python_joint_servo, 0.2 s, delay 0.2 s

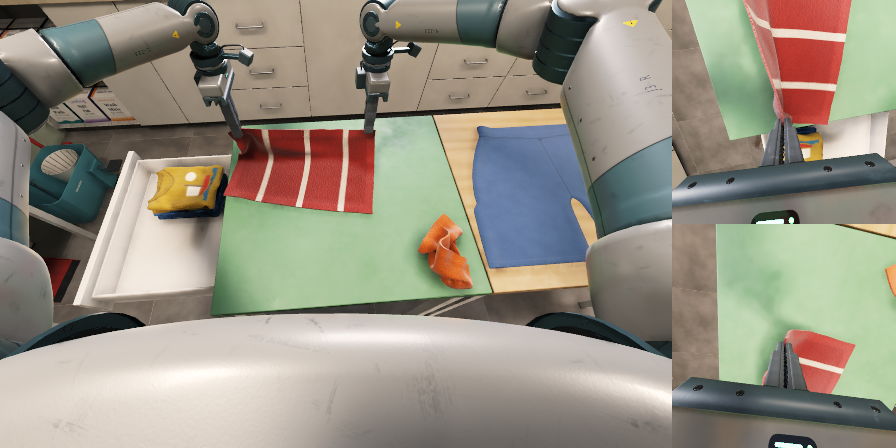R joints 91 16 -108 70 -78 78 -42, 696 -92 929, -10 0 -100, -99 -6 10, 3. L joints 83 38 -90 81 -91 89 -43, 671 273 937, -10 -1 -100, -99 -7 10, 3. Torso joints 761. Base. Head 0 63. Camera 121 1 1465, 45 0 -89, 0 -100 0
right.servo_j([1.597, 0.285, -1.881, 1.222, -1.369, 1.354, -0.737])
right.gripper.move(0.003)
left.servo_j([1.444, 0.667, -1.568, 1.416, -1.590, 1.546, -0.754])
left.gripper.move(0.003)
torso.move(0.761)
base.move(0.000, 0.000, 0.000)
head.move(-0.001, 1.101)

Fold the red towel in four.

right.servo_j([1.568, 0.258, -1.883, 1.153, -1.380, 1.340, -0.773])
left.servo_j([1.425, 0.644, -1.573, 1.358, -1.606, 1.521, -0.797])
left.gripper.move(0.004)
